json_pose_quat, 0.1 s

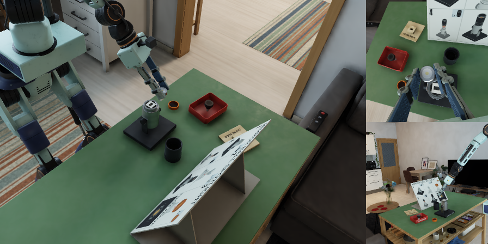R 510 128 966, 53 22 -82, 39 -92 0, 33. Base. Camera 1016 -513 1670, -37 58 -72, 79 61 9
{"arm": {"position": [0.510, 0.128, 0.966], "rotation": [0.059, -0.934, -0.192, -0.294], "gripper": 0.033}, "base": [0.000, 0.000, 0.000]}

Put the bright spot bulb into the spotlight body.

{"arm": {"position": [0.486, 0.113, 0.971], "rotation": [0.062, -0.933, -0.205, -0.289], "gripper": 0.023}}
